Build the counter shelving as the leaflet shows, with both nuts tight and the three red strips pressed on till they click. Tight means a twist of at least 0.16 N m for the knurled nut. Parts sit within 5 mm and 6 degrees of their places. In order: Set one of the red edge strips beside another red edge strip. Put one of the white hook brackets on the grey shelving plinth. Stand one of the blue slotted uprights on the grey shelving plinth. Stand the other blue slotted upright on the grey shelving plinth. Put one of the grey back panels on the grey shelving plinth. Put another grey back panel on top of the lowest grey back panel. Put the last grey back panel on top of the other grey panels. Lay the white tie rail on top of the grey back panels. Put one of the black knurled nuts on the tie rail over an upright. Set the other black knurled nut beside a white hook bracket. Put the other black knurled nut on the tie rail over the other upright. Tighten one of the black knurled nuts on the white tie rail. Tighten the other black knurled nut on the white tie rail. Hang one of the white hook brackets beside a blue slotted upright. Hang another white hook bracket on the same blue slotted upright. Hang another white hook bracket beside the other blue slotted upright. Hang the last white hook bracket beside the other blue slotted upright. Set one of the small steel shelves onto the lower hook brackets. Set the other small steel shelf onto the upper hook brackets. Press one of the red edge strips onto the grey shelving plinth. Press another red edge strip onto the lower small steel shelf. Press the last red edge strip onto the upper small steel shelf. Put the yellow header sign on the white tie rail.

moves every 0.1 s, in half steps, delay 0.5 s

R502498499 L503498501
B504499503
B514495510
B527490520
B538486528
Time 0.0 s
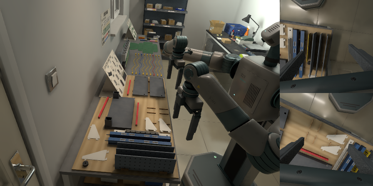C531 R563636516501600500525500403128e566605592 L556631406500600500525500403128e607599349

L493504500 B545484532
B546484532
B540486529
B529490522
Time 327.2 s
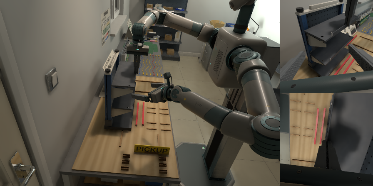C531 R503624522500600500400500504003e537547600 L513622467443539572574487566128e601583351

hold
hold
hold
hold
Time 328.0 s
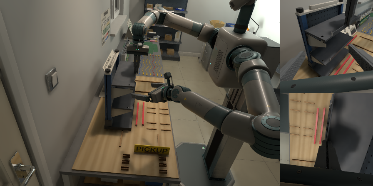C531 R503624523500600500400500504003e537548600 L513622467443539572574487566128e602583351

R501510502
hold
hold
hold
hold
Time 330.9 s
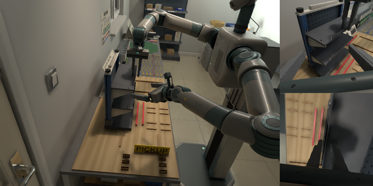C531 R502629522497600500400497504024e537550600 L513622467443539572574487566128e601583351

hold
R548498513500500500505
R590500525498500501509
R626506538496500500500
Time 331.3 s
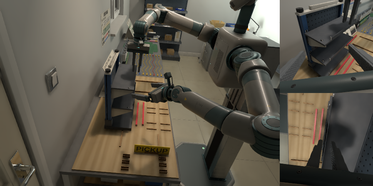C531 R503621522497600500400497504024e538545601 L513622467443539572574487566128e601583351

R631518547491500501500
R615546552483500499500e534528599
R592574556474500499500e541562618
R567598557466498497500e551596635
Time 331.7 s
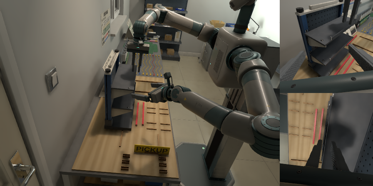C531 R503621522497600500400497505029e538545601 L513622467443539572574487566128e601583351

R554610558460498499504e566618645
R545614559457498498500e581624638
R542616559455500499500e595622634
R534616556456500501500
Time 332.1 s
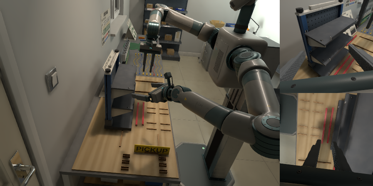C531 R523624529496600496400496505033e543545614 L513622467443539572574487566128e601583351

R526614554456500501500
R506618552456500501500
R487618548455500499503
R462616542454500502500
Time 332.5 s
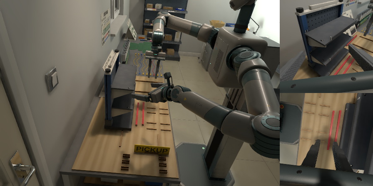C531 R532641538496597476400497504037e552561636 L513622467443539572574487566128e601583351

R446612538454500502494
R436610537457500503500
R435604535460502503500
R452574525472502503500
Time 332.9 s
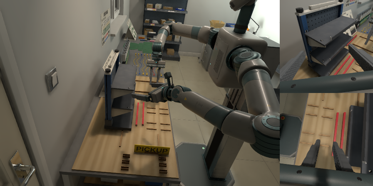C531 R536660547497588453400499504037e570580655 L513622467443539572574487566128e602583351

R475540513483502503500
R492510502
hold
hold
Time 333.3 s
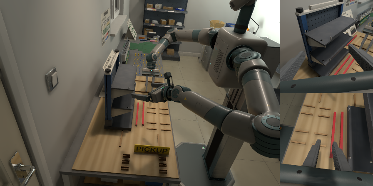C531 R529679553498574432400501504034e580596659 L513622467443539572574487566128e601583351

hold
hold
hold
hold
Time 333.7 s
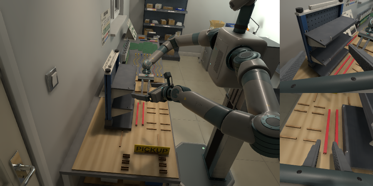C531 R523688556497565424400500505034e584608658 L513622467443539572574487566128e601583351

R502498499
R501498497
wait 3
R500498507
R498498513500498500500
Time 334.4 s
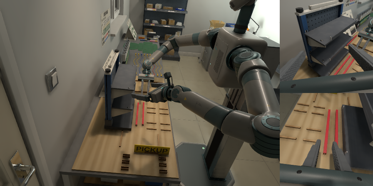C531 R523688556496564424400500505034e584608658 L513622467443539572574487566128e601583351

hold
hold
R502500503
hold
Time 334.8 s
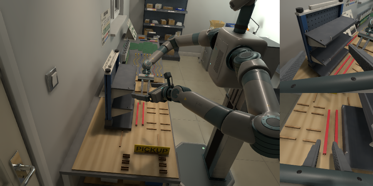C531 R523688556496564424400500505034e583608657 L513622467443539572574487566128e601583351

R503498501
hold
R501512495500500500494
R501538486
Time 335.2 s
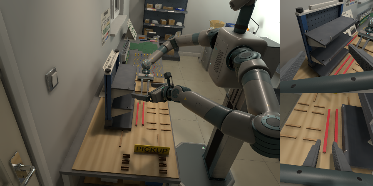C531 R522688557497564424400500504034e584608658 L513622467443539572574487566128e601583351

R500564477500500500492
R500576472e483546464
R501572474e484544465
R502558480e487534471
R503538486
R503520493
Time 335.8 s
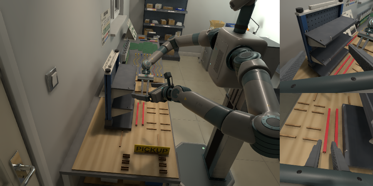C531 R522689557497564424400500504027e583609657 L513622467443539572574487566128e601583351

hold
hold
R500498500500500500474
hold
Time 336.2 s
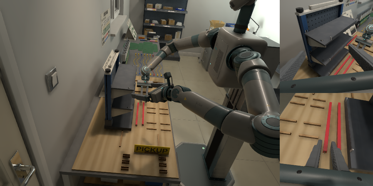C531 R522702552497564423400500504026e581616651 L513622467443539572574487566128e601583351

hold
R503498501
R503480501
R503448501
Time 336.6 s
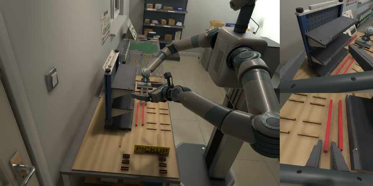C531 R522705552497564424400500504026e580618650 L513622467443539572574487566128e601583351

R501434502
R503448501
hold
hold
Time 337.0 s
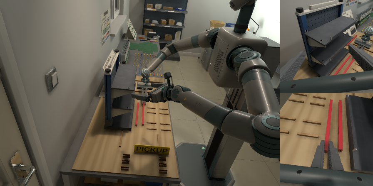C531 R522705551497564424400500504011e580618650 L513622467443539572574487566128e601583351

hold
hold
R467480492
R439468483
